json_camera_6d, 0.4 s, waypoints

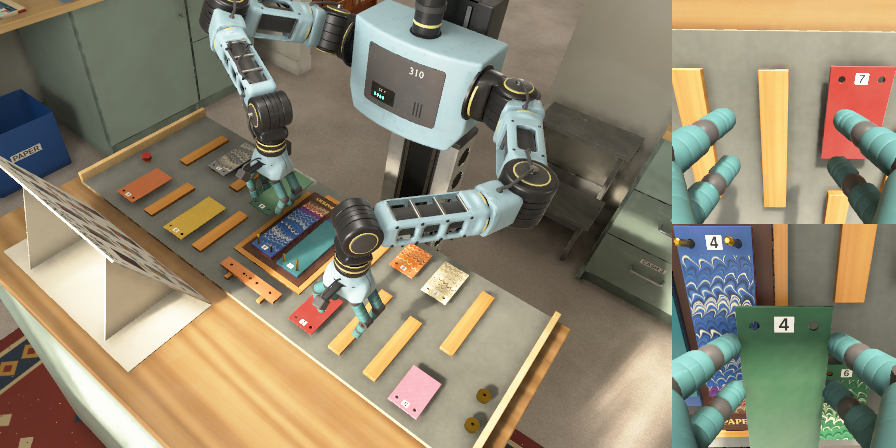R -137 -58 1136, -7 69 72, -78 -49 39, 53, tips 19 -34 131, 19 35 131, -19 35 131, -19 -35 131. L 17 158 939, -6 70 72, -78 -48 40, 63, tips 19 40 131, 19 -39 131, -19 -39 131, -19 39 131. Base. Camera 862, 6 -70 -71
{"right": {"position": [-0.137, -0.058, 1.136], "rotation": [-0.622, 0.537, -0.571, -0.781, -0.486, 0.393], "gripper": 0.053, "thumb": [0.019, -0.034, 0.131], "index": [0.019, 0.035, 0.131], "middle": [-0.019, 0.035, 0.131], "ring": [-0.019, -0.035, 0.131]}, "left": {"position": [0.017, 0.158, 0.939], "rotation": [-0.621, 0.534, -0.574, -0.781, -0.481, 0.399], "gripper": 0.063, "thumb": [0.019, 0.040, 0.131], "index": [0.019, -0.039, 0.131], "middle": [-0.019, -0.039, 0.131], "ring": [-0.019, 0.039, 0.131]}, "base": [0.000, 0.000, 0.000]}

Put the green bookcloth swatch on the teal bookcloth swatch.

{"right": {"position": [-0.073, 0.008, 1.082], "rotation": [-0.621, 0.532, -0.576, -0.781, -0.479, 0.400], "gripper": 0.038, "thumb": [0.019, -0.026, 0.130], "index": [0.019, 0.022, 0.129], "middle": [-0.019, 0.022, 0.129], "ring": [-0.019, -0.022, 0.129]}, "left": {"position": [0.018, 0.159, 0.939], "rotation": [-0.621, 0.534, -0.573, -0.781, -0.481, 0.398], "gripper": 0.063, "thumb": [0.019, 0.040, 0.131], "index": [0.019, -0.040, 0.131], "middle": [-0.019, -0.040, 0.131], "ring": [-0.019, 0.040, 0.131]}, "base": [0.000, 0.000, 0.000]}
